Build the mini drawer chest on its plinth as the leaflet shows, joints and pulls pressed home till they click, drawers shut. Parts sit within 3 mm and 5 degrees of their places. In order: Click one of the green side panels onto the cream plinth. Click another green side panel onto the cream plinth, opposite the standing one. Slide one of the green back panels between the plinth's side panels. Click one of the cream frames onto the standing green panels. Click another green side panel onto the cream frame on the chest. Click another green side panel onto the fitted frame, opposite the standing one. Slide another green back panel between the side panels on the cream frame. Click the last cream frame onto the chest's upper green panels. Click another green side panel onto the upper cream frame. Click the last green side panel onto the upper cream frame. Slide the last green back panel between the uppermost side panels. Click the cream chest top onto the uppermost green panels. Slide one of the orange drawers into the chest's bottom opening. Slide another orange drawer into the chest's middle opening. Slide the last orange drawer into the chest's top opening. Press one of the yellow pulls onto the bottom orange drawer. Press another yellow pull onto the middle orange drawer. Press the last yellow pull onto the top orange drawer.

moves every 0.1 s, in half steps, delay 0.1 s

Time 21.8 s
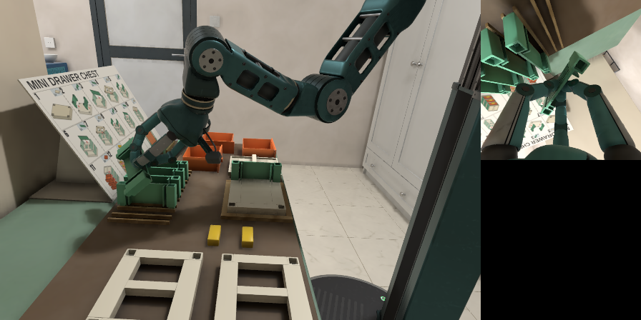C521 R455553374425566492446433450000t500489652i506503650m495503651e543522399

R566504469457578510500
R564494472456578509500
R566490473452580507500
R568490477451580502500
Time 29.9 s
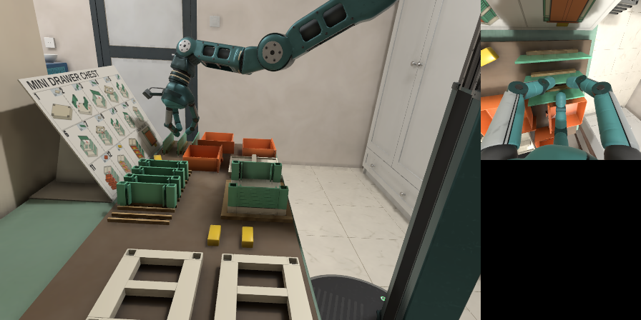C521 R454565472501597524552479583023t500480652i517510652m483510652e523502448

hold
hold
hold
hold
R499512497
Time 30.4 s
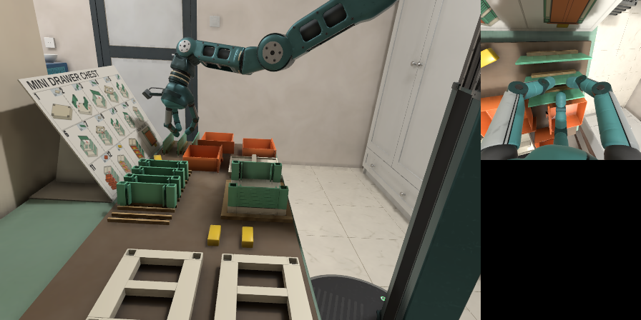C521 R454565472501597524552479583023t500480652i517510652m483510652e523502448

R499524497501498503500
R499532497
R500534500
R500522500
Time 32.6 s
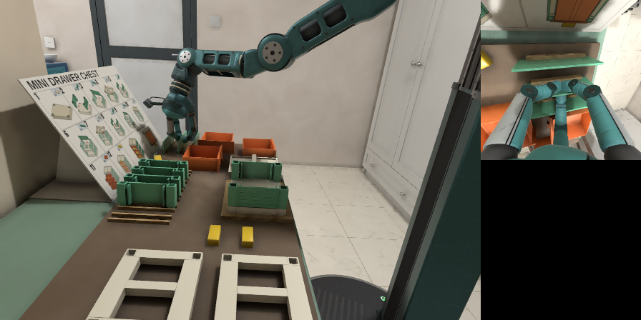C521 R453571471500597524551479583000t500494651i506503651m491505652e523502448

R516442477
R529446457
R540454438
R549460422
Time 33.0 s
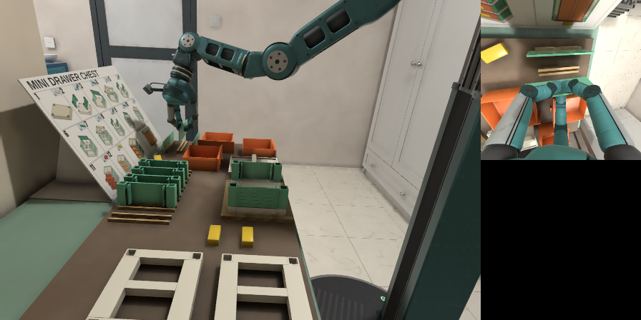C521 R456560467499597524551480584000t500494651i505503651m491505652e527508444

R556464410499502497500
R561470401
R563478398
R565486399
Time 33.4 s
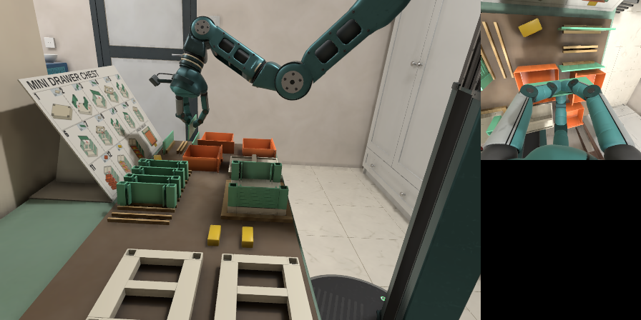C521 R467552448499597524552480583000t500494651i505503651m491505652e535519435

R566494397
R564500396
R564502396
R564500396
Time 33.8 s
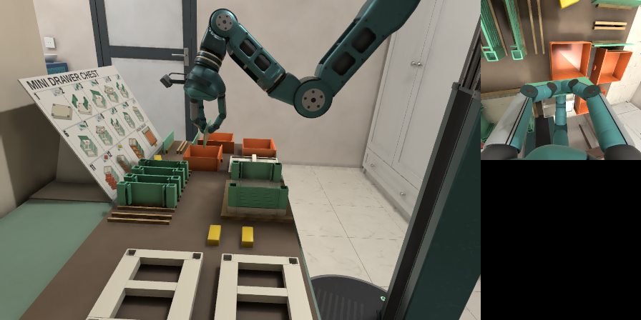C521 R479550429499597524552479583000t500494651i505503651m491505652e545527424

R565500399
R564502401
R560502403
R547508421
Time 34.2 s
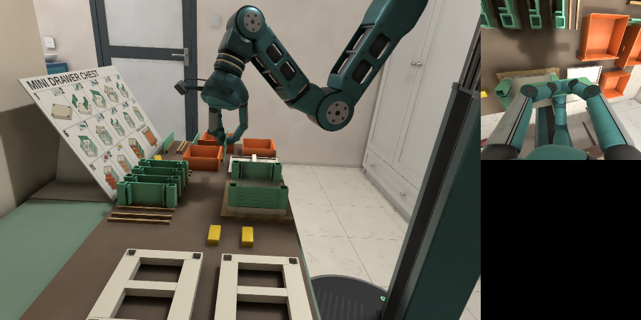C521 R494550404500597524552479583000t500494651i505503651m491505652e554531415

R531522451
R516526477
hold
hold
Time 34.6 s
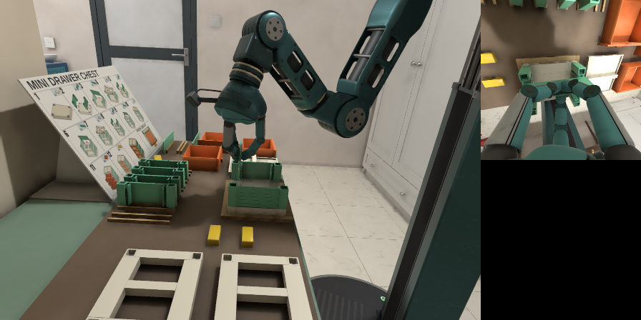C521 R501553392500597525552479583000t500494651i505503651m491505652e560533411

hold
hold
R500500500
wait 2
R498504499500502496500
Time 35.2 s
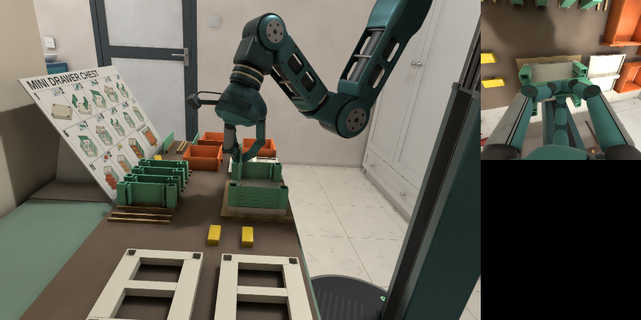C521 R501554392500597524552479583000t500494651i505503651m491505652e560533411

R497506498500502493500
R497504498499502495500
R498504499
R500506500
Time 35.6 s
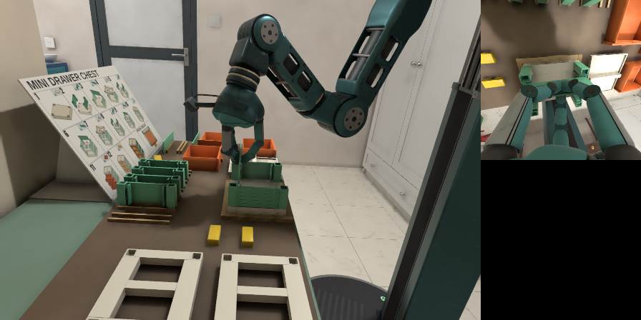C521 R501555392504597524552478583000t500494651i505503651m491505652e558533411

R502510501
R502512501
R500510500
R500506500
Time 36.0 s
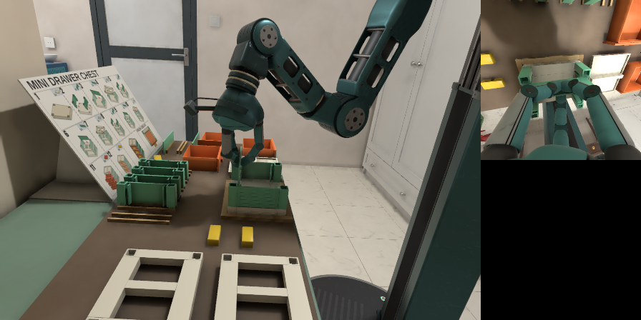C521 R501556392504597523552478583000t500494651i505503651m491505652e559533411

hold
hold
hold
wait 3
R500518500
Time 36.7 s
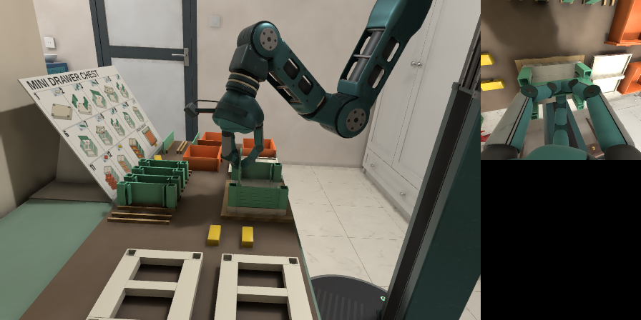C521 R501557392504597523552478583000t500494651i505503651m491505652e560533411

R500538500
R500546500
R500540500
R500524500
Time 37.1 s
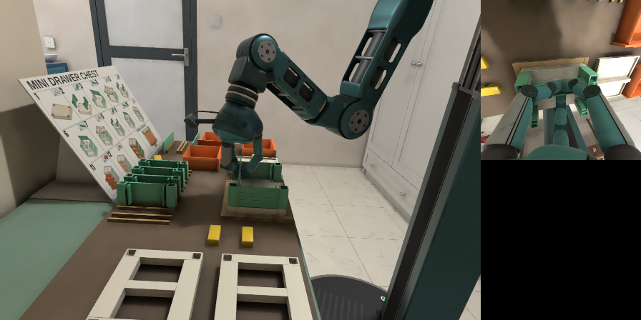C521 R501564392504597523552478583000t500494651i505503651m491505652e563534412

hold
hold
hold
hold
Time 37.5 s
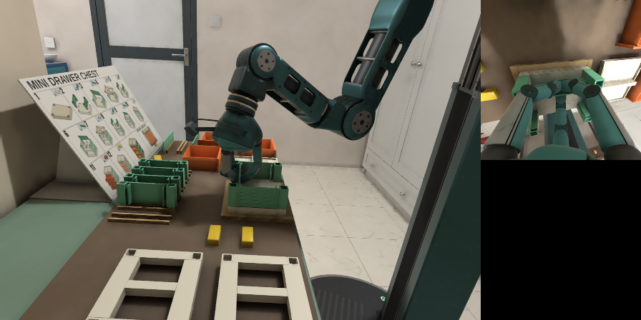C521 R501566392504597523552478583000t500494651i506503651m491505652e564535413

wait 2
Rt500520486i476486479m529483477
Rt500507494i489493491m515491489
Rt500492499i505503499m499501498
Rt500487501i511507502m492504500
Rt500486502i513507503m492505501
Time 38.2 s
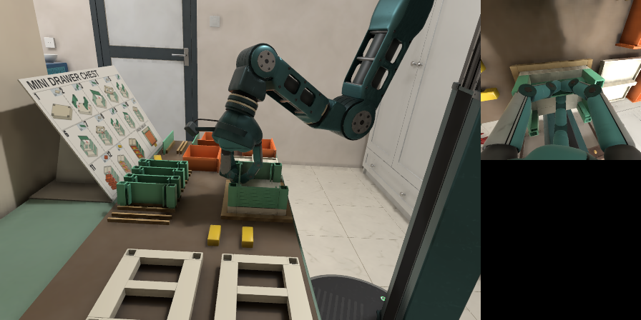C521 R501567392504597523552478583002t500492650i506504650m490506652e564535413

Rt500492502i510506503
Rt500498501i503502501m498501501
Rt500501500
R499488502
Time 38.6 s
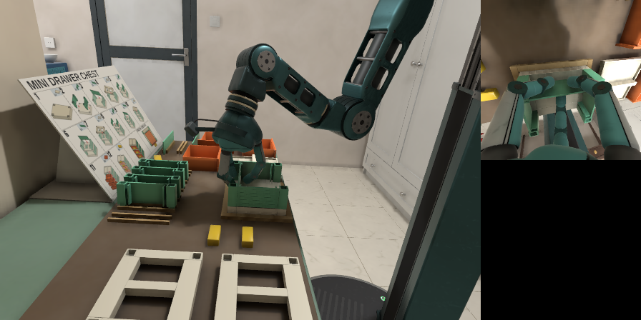C521 R501567392504597523552478583025t500479653i518511653m482510653e564535413

R499466502
R493448484499496502500
R482444455498490503500
R470454423495484504500
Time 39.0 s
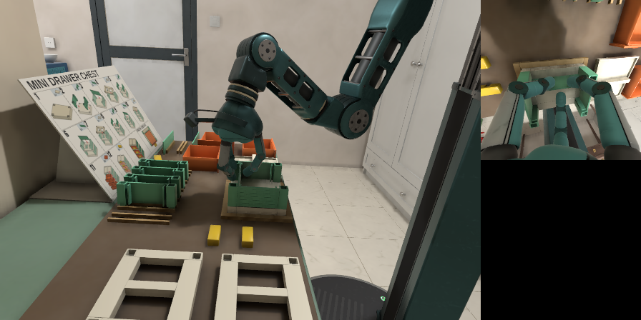C521 R500561391503597523551479583024t500480652i518510653m483510653e561534412

R461468399494480506500
R455480386492474509500
R454488384490472510500
R455498385489470512500
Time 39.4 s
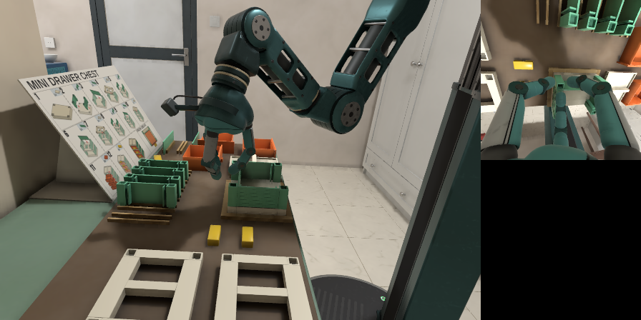C521 R492553372495598520539484590024t500480652i518510653m483510653e551528402

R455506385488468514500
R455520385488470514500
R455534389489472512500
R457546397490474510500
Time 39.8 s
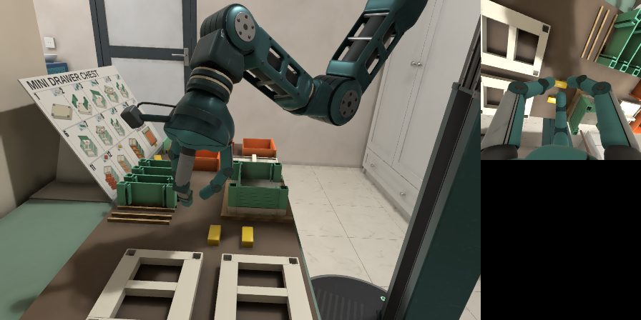C521 R482554347484598510520493598024t500480652i518510653m483510653e545521392

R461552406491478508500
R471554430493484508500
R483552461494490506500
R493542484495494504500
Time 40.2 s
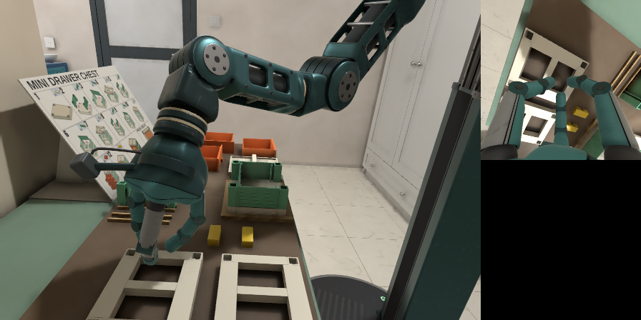C521 R473564328478597503504498600024t500480652i518510653m483510653e539512384

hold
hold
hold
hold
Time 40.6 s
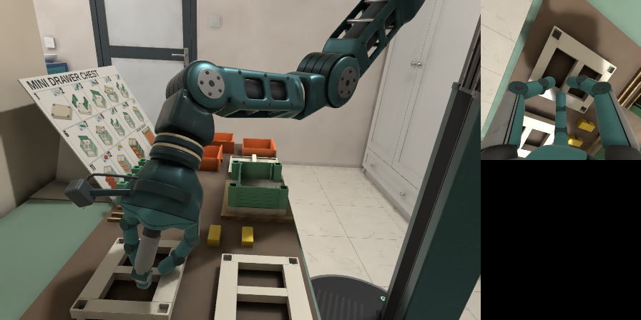C521 R472569325476597501502500600024t500480652i518510653m483510653e539512383

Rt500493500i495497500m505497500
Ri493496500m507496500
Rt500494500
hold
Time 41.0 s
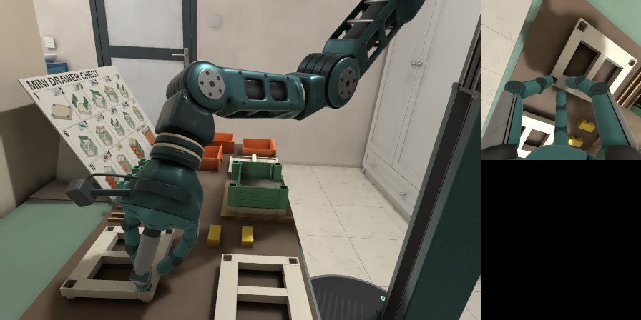C521 R472570325476597500502500600022t500475652i514508653m486508653e539512383

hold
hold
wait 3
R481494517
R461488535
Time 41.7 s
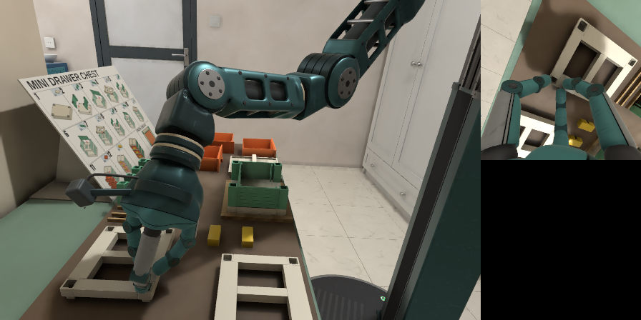C521 R472570326476597500502500600018t500473652i511506653m490506653e539512383

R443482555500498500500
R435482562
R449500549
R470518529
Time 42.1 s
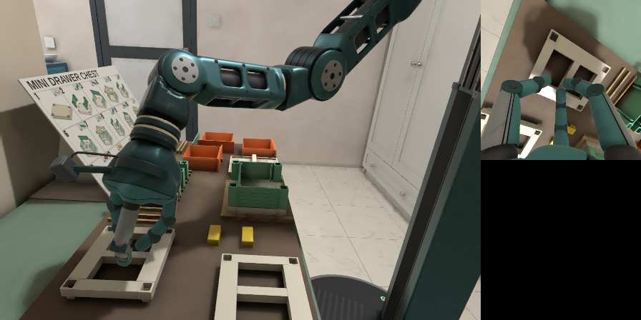C521 R462567336476597500501500600018t500473652i511506653m490506653e532508387

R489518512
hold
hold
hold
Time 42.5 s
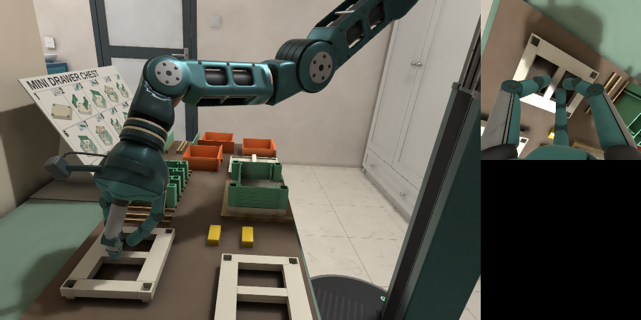C521 R458569340476597500501500600018t500473652i511506653m490506653e529506389

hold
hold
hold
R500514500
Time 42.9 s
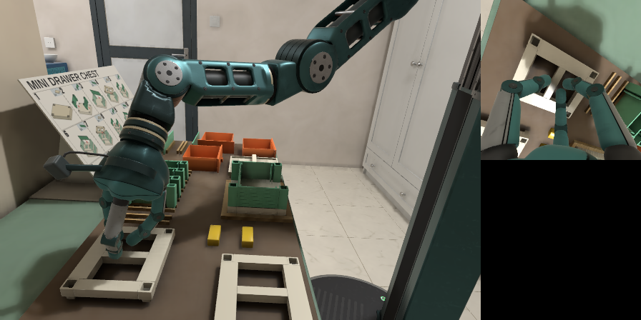C521 R458569340476597500501500600018t500473652i511506653m490506653e529506389

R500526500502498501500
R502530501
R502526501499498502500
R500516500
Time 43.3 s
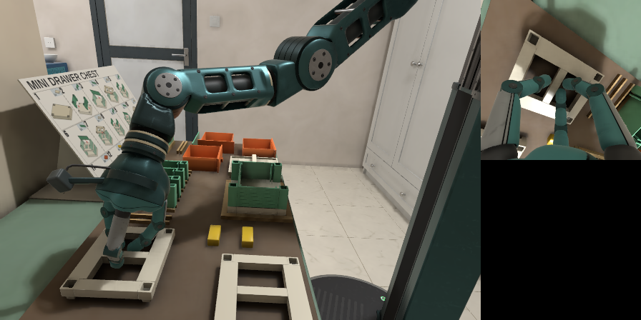C521 R458574340475597501500499600018t500473652i511506653m490506653e529505388

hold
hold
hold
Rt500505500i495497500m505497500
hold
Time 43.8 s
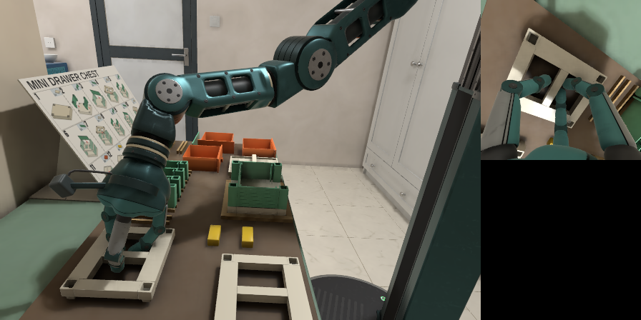C521 R458575340475597500500500600018t500473652i511506653m490506653e529505388

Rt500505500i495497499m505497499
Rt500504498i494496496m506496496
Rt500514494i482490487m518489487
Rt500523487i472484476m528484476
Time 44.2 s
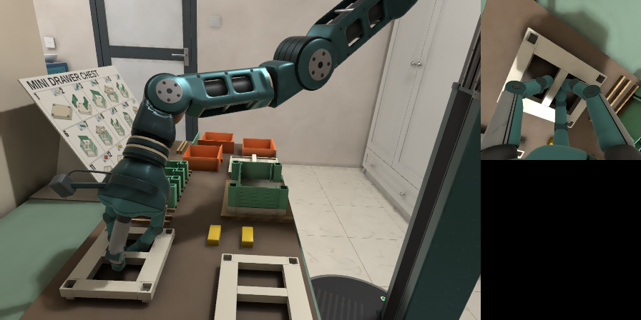C521 R458575340475597500500500600011t500476653i508504653m493504653e529505388

Rt500526486i470483473m530482472
Rm530483473
Rt500524487
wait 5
R500496500
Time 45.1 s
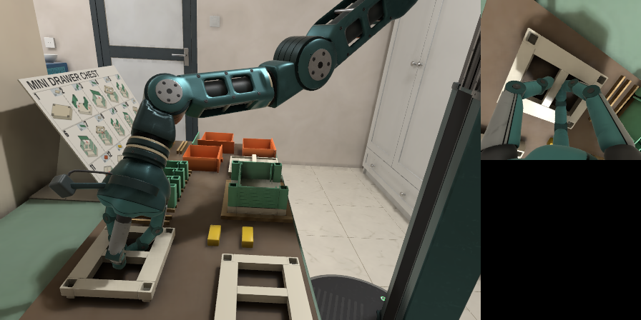C521 R458575340475597500500500600006t500479651i505503651m495503651e529505388

R500482500e500482500
R502466501e500464500
R500450500e500454500
R502446501e502460501
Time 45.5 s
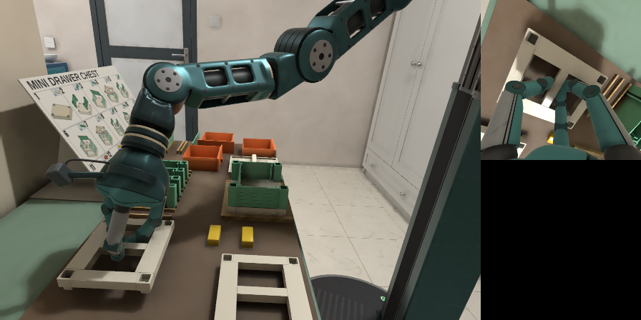C521 R458570340475597500500500600006t500479651i505503651m495503651e529501388

R502448501e502460501
R502454501e500456500
R500458500e498452499
R500468500e495450497
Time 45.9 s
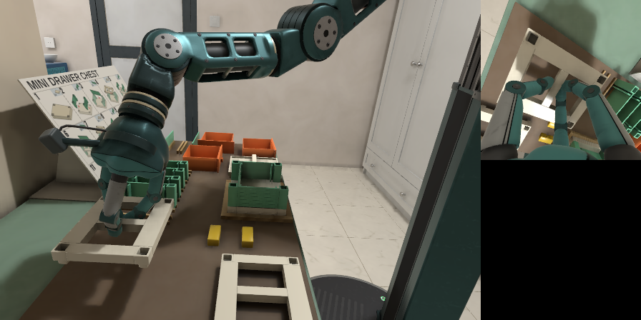C521 R458560340475597500500500600006t500479651i505503651m495503651e529493389

hold
hold
hold
hold
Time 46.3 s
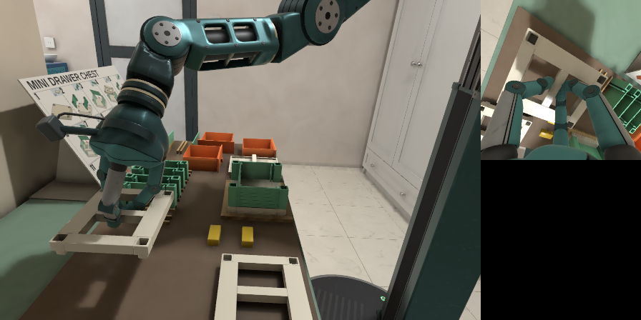C521 R458557340475597500500500600006t500479651i505503651m495503651e529486388

hold
R508496509
R519492520
R531492534
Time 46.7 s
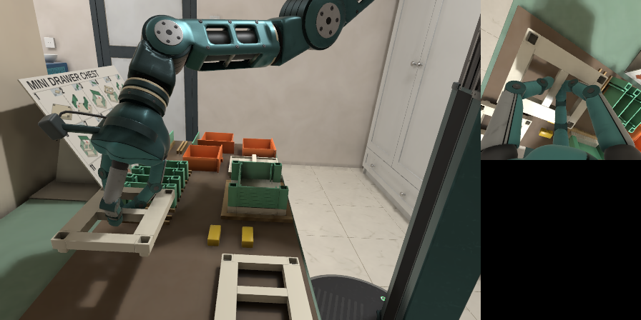C521 R459557341475597500499500600006t500479651i505503651m495503651e530488389

R542488547
R555488561501502498500
R563488571
R573490578
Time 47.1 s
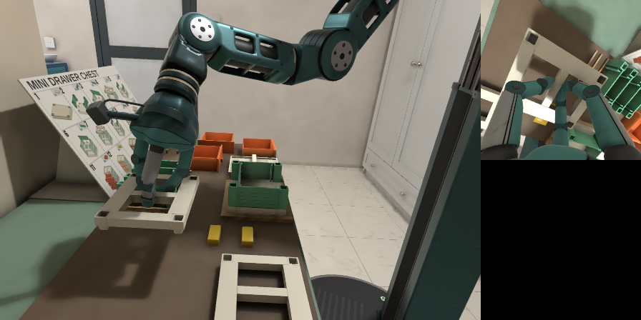C521 R469554351475597500500500600006t500479651i505503651m495503651e541501397

R582492586500502500500
R586496591
R587498594501502498500
R584500594
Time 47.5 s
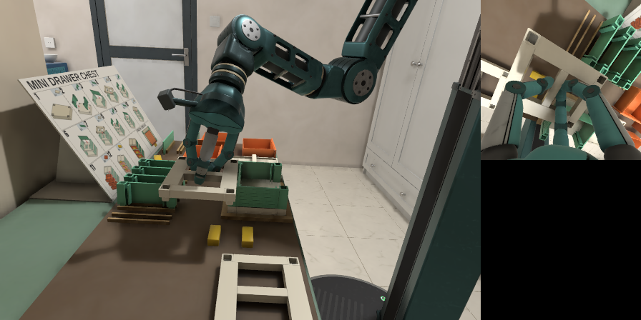C521 R484553367475597500501500600006t500479651i505503651m495503651e558514409

R585502593
R582502591501502498500
R577504583
R556516560
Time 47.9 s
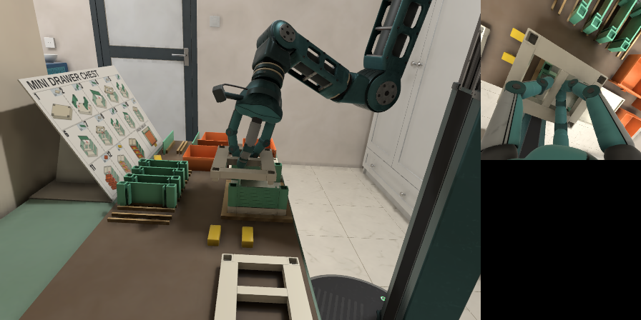C521 R505552388475597500502501600006t500479651i505503651m495503651e578519419

R531528534
R511522513
R502510504
R500502500501500498500
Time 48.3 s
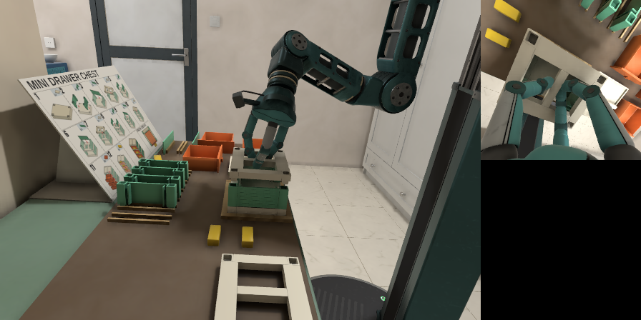C521 R511556395475597500502500600006t500479651i505503651m495503651e588520421

hold
hold
hold
hold
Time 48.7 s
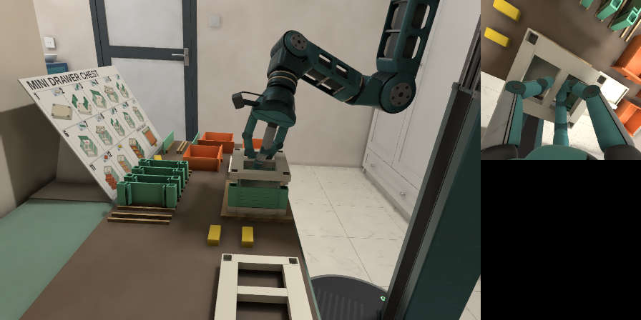C521 R511557395476597501502500600006t500479651i505503651m495503651e588520421

R497506501
R495510501498500499500
R497508501
R498506499
R500510500
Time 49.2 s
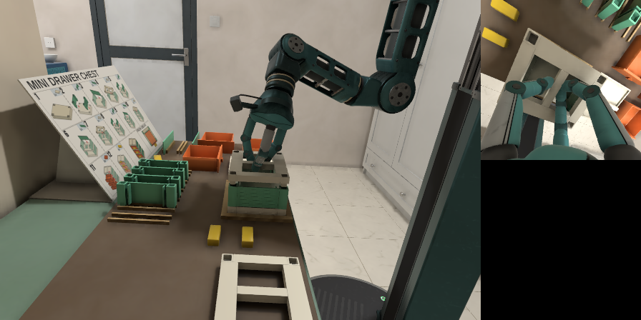C521 R511558395476597500502501600006t500479651i505503651m495503651e588520421

R500514500
R500516500
R500518500
R500520500
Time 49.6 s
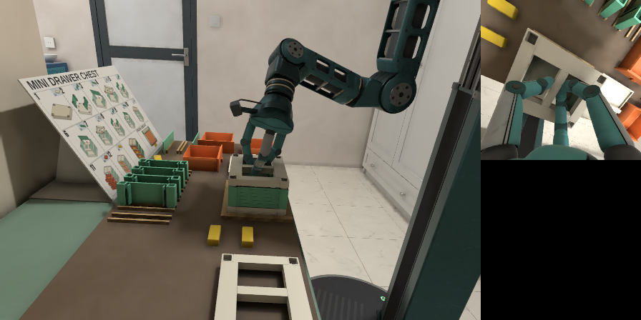C521 R511560395476597500502501600006t500479651i505503651m495503651e588520421

R502524501
Ri471483475m529483474
hold
R499512502
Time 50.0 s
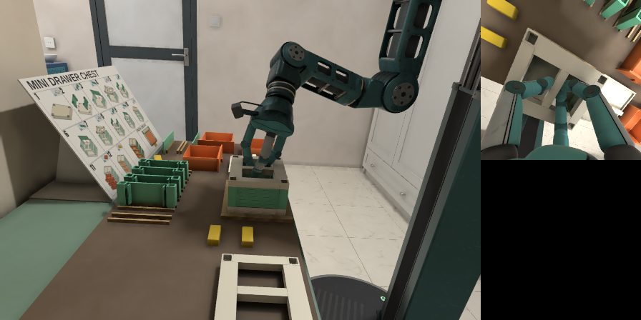C521 R511562395475597499502502600005t500479651i505503651m495503651e589520421

R499504502
R500496500
R500490500
hold
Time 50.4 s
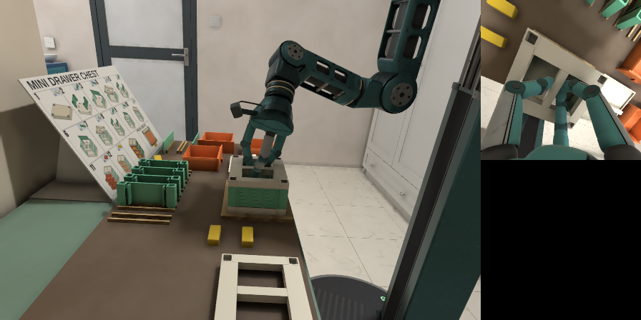C521 R511561395476597499502501600006t500479651i505503651m495503651e588520421

hold
hold
hold
R500502500
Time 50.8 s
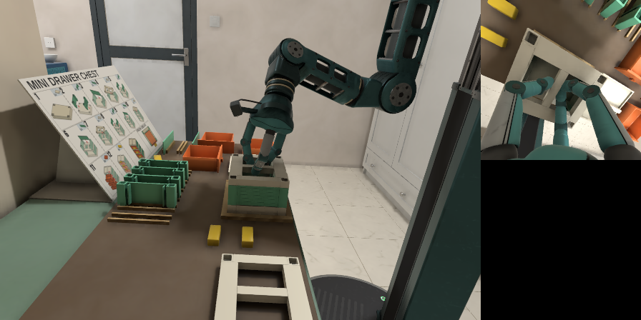C521 R511560395476597500502501600006t500479651i505503651m495503651e588520421

R500508500
hold
hold
hold
Rt500505497i488493491m513493491
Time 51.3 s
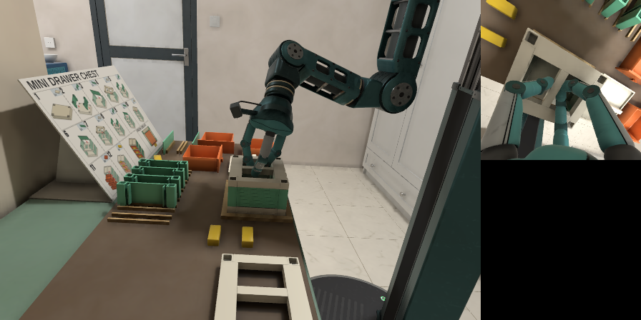C521 R511561395476597500502501600006t500479651i505503651m495503651e588520421

Rt500492500i505503502m495503502
Rt500489499i505503501m495503501
Rt500489499
Rt500499500m497502500
Rt500504501m499501500
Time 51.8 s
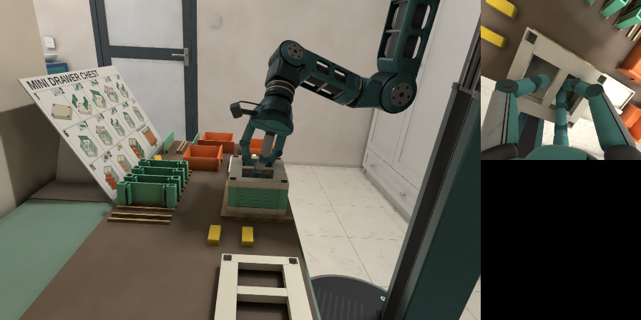C521 R511561395476597500502501600019t500468650i510506652m491505652e588520421

Rt500506502m498501501
Rt500504501
Rm497501502
hold
